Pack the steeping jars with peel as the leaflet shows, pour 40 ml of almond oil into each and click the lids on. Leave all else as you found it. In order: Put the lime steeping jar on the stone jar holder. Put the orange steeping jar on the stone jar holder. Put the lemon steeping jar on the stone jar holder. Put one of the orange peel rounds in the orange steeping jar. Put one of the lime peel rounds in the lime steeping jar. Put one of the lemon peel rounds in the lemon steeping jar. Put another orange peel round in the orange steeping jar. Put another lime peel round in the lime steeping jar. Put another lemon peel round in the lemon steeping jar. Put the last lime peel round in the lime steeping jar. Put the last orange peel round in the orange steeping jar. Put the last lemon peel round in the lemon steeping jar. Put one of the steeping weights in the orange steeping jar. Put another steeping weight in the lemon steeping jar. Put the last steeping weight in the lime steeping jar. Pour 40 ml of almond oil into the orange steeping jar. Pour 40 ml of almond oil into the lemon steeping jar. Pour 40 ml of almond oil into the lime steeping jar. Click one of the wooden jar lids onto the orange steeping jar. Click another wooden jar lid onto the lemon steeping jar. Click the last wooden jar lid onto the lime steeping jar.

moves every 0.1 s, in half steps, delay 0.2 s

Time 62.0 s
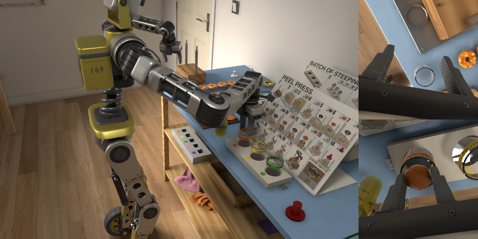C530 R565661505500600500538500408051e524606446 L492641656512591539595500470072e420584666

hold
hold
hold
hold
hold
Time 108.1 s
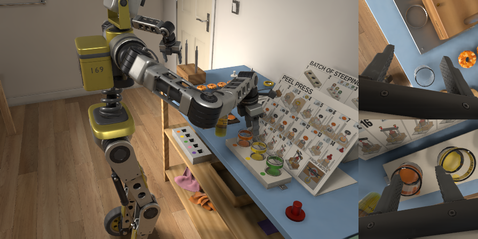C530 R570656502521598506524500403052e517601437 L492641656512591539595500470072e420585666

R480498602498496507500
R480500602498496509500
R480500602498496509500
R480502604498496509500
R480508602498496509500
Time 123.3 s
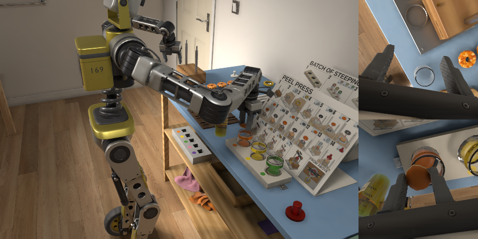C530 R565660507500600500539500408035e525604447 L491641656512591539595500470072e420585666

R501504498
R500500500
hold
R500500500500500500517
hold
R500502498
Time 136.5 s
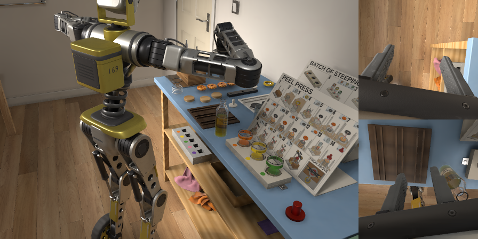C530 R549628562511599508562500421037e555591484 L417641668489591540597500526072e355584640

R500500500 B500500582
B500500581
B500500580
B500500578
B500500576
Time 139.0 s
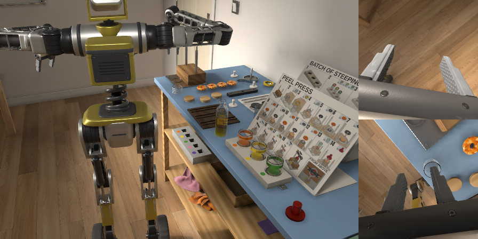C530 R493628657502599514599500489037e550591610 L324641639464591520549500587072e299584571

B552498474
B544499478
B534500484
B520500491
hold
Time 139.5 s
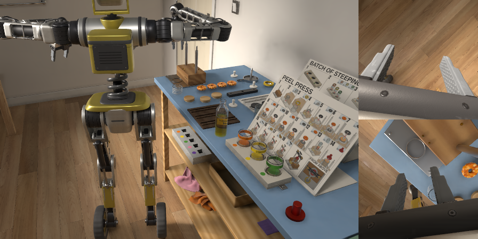C530 R498628677503599513598500480037e551591624 L329642673466591523557500582072e298584605

hold
hold
hold
hold
hold
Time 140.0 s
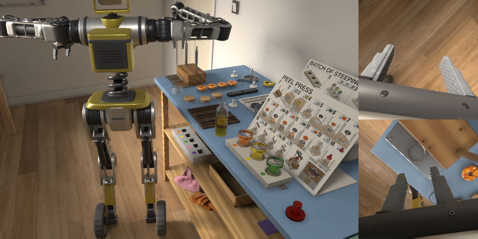C530 R499628679503599514598500479037e551591627 L329641677466591524557500582072e298584612

R516504506500504500500
R532512515500510500500
R553520524502518500500
R574524531501524498500
R583526535501528498500
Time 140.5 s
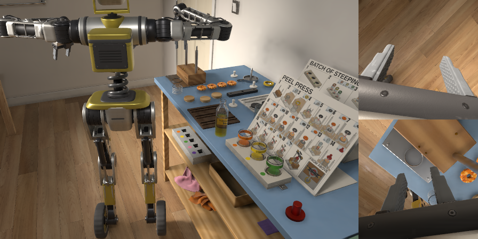C530 R504630682504599514597500474037e552591625 L329641677466591524557500582072e298584612

R588528538502528500500
R590530540504528499500
R590530540503530497500
R590530538501530498500
R589532536501528498500
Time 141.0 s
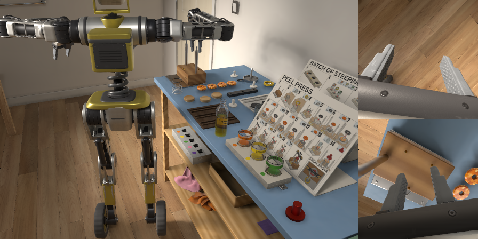C530 R530639693509599513585499447037e554590620 L329641677466591524557500582072e298584612

R591534533503528497500
R591534527503530497500
R591536519503530497500
R590540515501530498500
R591542509501530498500
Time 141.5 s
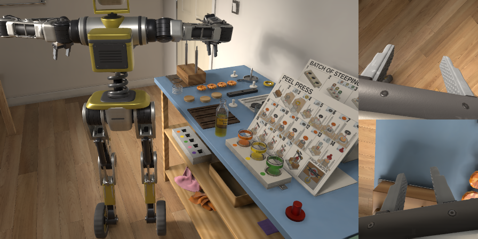C530 R556648701514598512566499425037e553593623 L329641677466591524557500582072e298584612

R590542505503528497500
R587540503504526499500
R580538505502524500500
R561530504501520498500
R538518503501514498500
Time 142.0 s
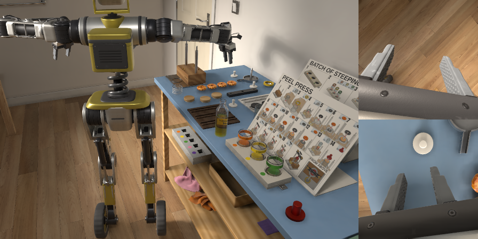C530 R580660702518598508545500410037e550598629 L329641677466591524557500582072e298584612

R519508503
R505502503502502500500
hold
hold
R502514501
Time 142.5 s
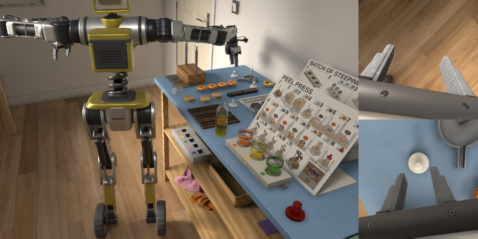C530 R586662703519598508538500408037e548599632 L329641677466591524557500582072e298584612

R505530503
R505544505
R505548505
R503544503
R502534501500500500470
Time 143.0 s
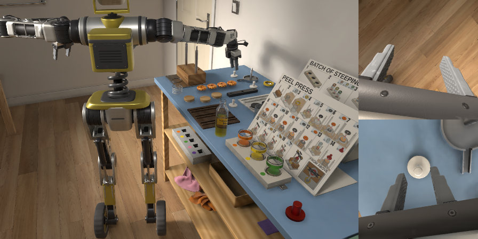C530 R587669703519598508538500408037e547602634 L329641677466591524557500582072e298584612

R502520500
R500508500
hold
hold
R499490494
R497474486500504500500
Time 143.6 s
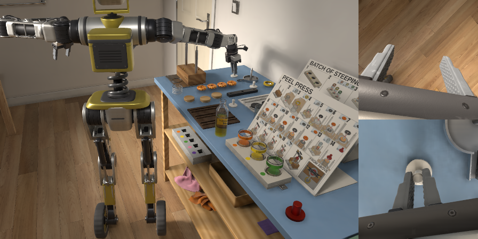C530 R587675704519598508538500408014e544605637 L329641677467591524557500582072e298584612

R495456462500514500500
R488446435500520500500
R485440421500524500500
R481438416499528502500
R481438416499528502500
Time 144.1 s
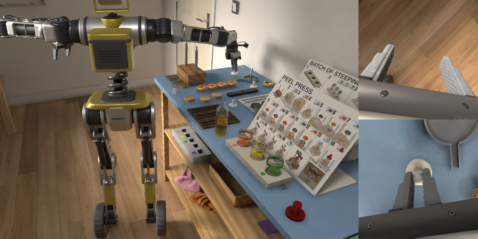C530 R586667695520598507530500405014e551598625 L329641677466591524557500582072e298584612

R483438416500528500500
R483438414500528500500
R483438414499528502500e496438425
R483438416499528502500e490448426
R481438416499528502500e484450428
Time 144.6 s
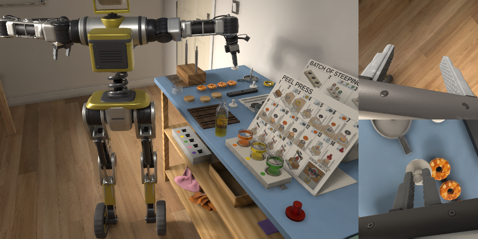C530 R581648670522598501502500400014e556576598 L329641677466591524557500582072e298584612

R482440418498528500500
R486446425500524500500
R490458443500518502500
R492470461499514502500
R495486481
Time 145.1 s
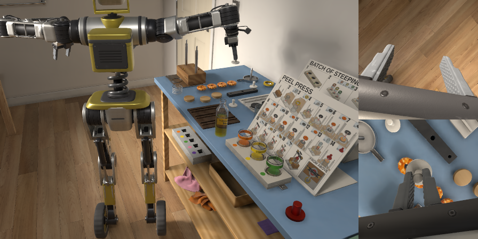C530 R577632648521598496478500402014e550563581 L329641677466591524557500582072e298584612

R499496494500502500500
hold
hold
B499500498
B499500491
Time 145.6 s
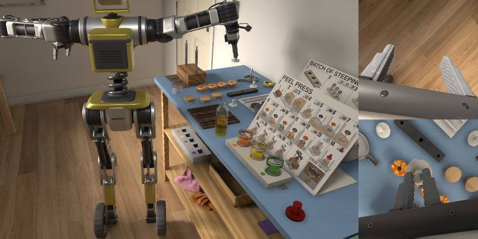C530 R576630645520598494473500404014e549562579 L329641677466591524557500582072e298584612

B500500480
B500500470
R502500500 L502500501 B500500460
B500500452
B500500444
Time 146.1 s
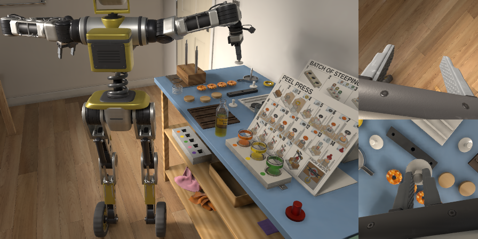C530 R580630634520598493467500406014e549562572 L336641684468591526563500578072e300584619

R500500498 L500500502 B500500437
B500500431
B500500427
B500500424
B500500423
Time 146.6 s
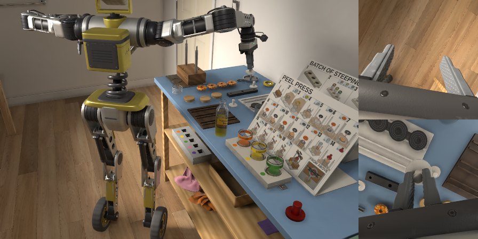C530 R587630591517598488443500418014e540562538 L366641704476591533581500558072e315584654

B500500423
B500500424
B500500426
B500500429
B500500435
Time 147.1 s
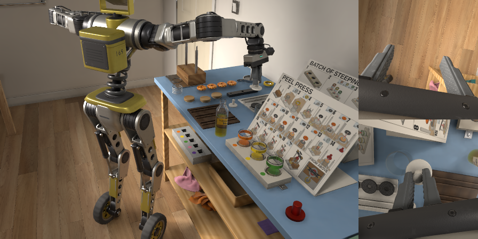C530 R583630548513598484423500436014e525562512 L399641716486591538594500534072e334584678

B500500442
B500500449
B500500457
R500500502 B500500467
L498500500 B500500477
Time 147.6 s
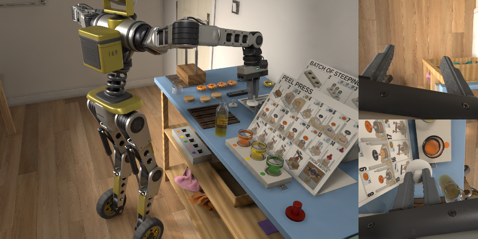C530 R570630514509598481411500455014e505562491 L430641719495591541599500512072e359584698

B500500487
R500498502 L498500500
hold
hold
hold
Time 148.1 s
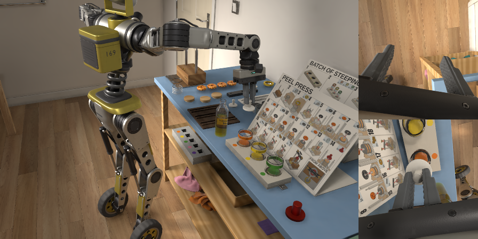C530 R566630506508598481408500461014e497562485 L438641719498591541600500506072e368584703

R500514500
R500532500
R500554498
R500570498
R500576498
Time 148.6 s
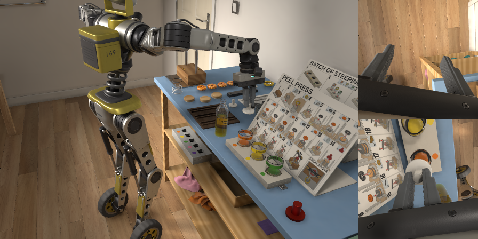C530 R566637505508598481408500461014e499563486 L438641719498591541600500506072e368584703

R500572498
R498558499500502500500
R500538500
R500518500
hold
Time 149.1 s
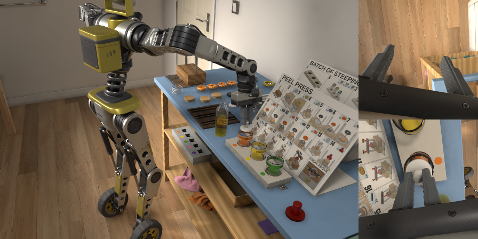C530 R565653505508598481408500461014e504566487 L438641719498591541600500506072e368584703

hold
hold
R500504500
R500510500
R500524500
R500536500
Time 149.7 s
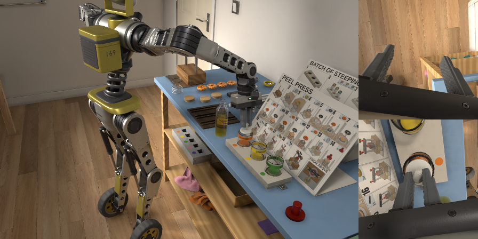C530 R565655505508598481408500462014e505566487 L438641719498591541600500506072e368584703

R500544500
R500542502
R500532500
R500522500
R500510500
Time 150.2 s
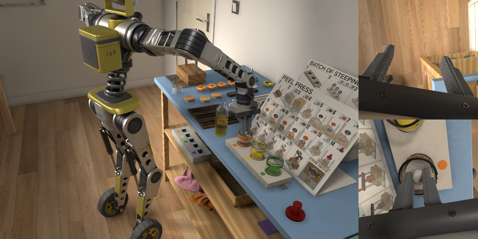C530 R566666505508598481408500462014e510570489 L438641719498591541600500506072e368584703

hold
R500500500
hold
R500500500500500500510
R500500500500500500507
hold
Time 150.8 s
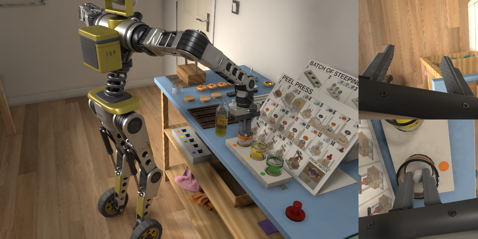C530 R566667505508598481408500462015e510570489 L438641719498591541600500506072e368584703

hold
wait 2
R500484500e488502493
R499466502e481496490
R498444507e478480493
R496430516500498500500e473478492
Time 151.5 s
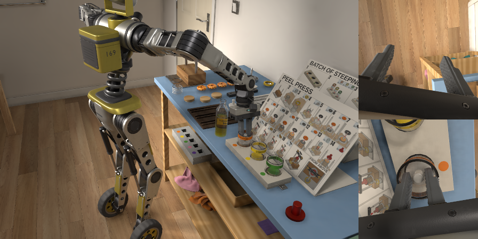C530 R566666505508598481408500461021e509571488 L438641719498591541600500506072e368584703

R487430540500490500500
R482436562500484500505
R479442573500482500500
R477444576500484500505
R478446578500484500500
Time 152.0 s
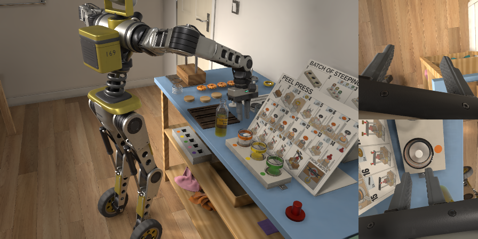C530 R563649514510598481411500455026e503566487 L438641719498591541600500506072e368585703

R478446578500482502505
R479448573500484502500
R481454564500486500500
R486466551500488500500
R492476533500492500500
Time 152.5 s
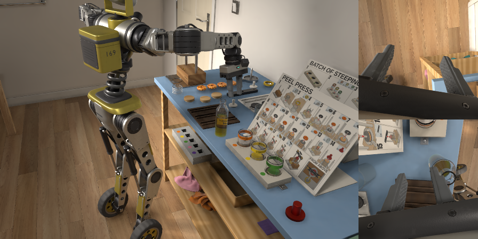C530 R556632536513598483420500440036e508568488 L438641719498591541600500506072e368585703

R496488517
hold
hold
hold
B500500504
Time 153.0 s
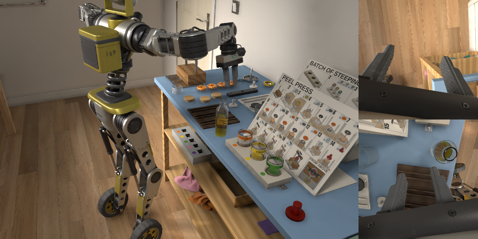C530 R554627543514598484423500436036e511570489 L438641719498591541600500506072e368585703

B500500514
B500500528
R500500502 L498500500 B500500541
B500500553
L498500500 B500500562
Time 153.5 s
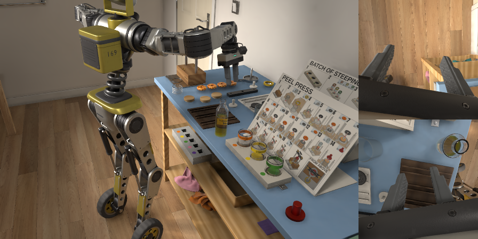C530 R557628553515598485428500430036e518570496 L427641719494591541599500514072e358585698

R500500502 B500500568
B500500570
B500500570
B500500566
B500500559
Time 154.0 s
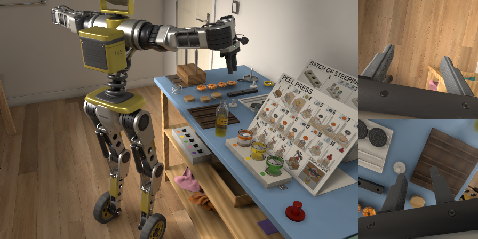C530 R561628584518598489446500416036e535571517 L396641716485591538593500536072e337585681

B500500550
R500500498 B500500539
B500500525
L502500500 B500500510
R501500498 L502500501
